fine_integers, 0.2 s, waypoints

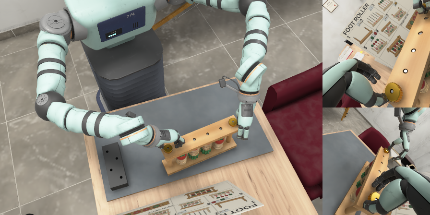R 624 -51 168, 0 0 -100, 23 97 0, 32, tips 13 18 104, 18 62 106, 4 63 105. L 678 177 167, 0 0 -100, -89 46 0, 32, tips 12 -17 105, 18 -62 105, 3 -62 105. Camera 990 -202 1077, -47 18 -86, 43 90 -5
62421,-5088,16783,3712,31188,76,3175,1305,1786,10438,1793,6187,10554,363,6254,10527,67815,17686,16684,16292,-26832,-12,3234,1181,-1727,10463,1781,-6233,10499,345,-6210,10511

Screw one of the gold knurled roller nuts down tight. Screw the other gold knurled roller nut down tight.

62412,-5088,16796,3706,31187,90,3049,1299,1929,10456,1789,6195,10551,368,6286,10483,67770,17585,16722,16315,-26814,-4,3239,1460,-1702,10475,1780,-6323,10535,342,-6168,10483
